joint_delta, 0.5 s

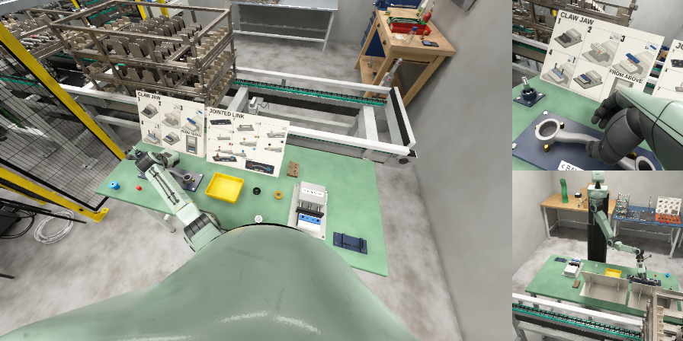R joints -52 33 71 -23 -71 70, 574 547 932, 3 36 -93, 99 -16 -3, 35, tips 20 29 149, 31 82 150, 8 84 150, -13 48 79. Torso joints 704. Base. Camera 101 11 1674, 57 8 -82, 14 -99 0

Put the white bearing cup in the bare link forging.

R503505561510438470499t500500500i500500500m500499500r500500500 B500500500
